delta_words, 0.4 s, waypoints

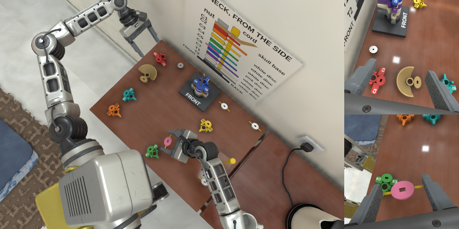R -15 985 124, -62 74 27, 40 0 92, 64. L -91 930 500, 49 73 -47, -69 0 -73, 80. Base. Camera 1117, 0 97 23, 100 0 0

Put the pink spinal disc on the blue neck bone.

R right 16 up 29 away 46 tipaway 1 cw 25 tipleft 2 close 13 L right 0 B500500500
